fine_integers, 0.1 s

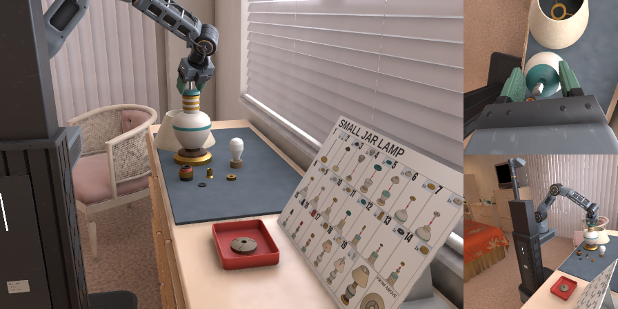R 247 -444 262, 54 24 -81, 39 -92 0, 57. Base. Camera -1107 -350 498, 93 -16 -33, -17 -99 0
24684,-44438,26173,-28133,-5759,-9118,5711,0,0,0

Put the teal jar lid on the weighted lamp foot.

24681,-44443,25665,-28134,-5755,-9119,5105,-5,-2,0
